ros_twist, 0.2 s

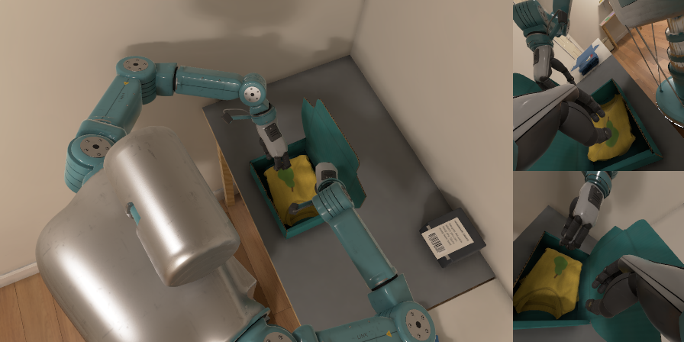R 464 -32 162, 10 -3 -99, 73 68 5, 23, tips 15 27 124, 21 65 125, 4 65 125. L 441 124 129, 0 -5 -100, 13 99 -5, 23, tips 15 -28 124, 21 -66 126, 4 -66 125. Base. Camera 15 -260 1254, 30 32 -90, 73 -69 0

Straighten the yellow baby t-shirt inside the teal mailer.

right_twist: {linear: {x: 0.000, y: 0.000, z: 0.000}, angular: {x: 0.00, y: 0.00, z: 0.00}}
right_gripper: {position: 0.023}
right_thumb: {thumb_x: 0.000, thumb_y: 0.000, thumb_z: 0.000}
right_index: {index_x: 0.000, index_y: 0.000, index_z: 0.000}
right_middle: {middle_x: 0.000, middle_y: 0.000, middle_z: 0.000}
left_twist: {linear: {x: 0.000, y: 0.000, z: 0.000}, angular: {x: 0.00, y: 0.00, z: 0.00}}
left_gripper: {position: 0.023}
left_thumb: {thumb_x: 0.000, thumb_y: 0.000, thumb_z: 0.000}
left_index: {index_x: 0.000, index_y: 0.000, index_z: 0.000}
left_middle: {middle_x: 0.000, middle_y: 0.000, middle_z: 0.000}
cmd_vel: {linear: {x: 0.000, y: 0.000}, angular: {z: 0.00}}
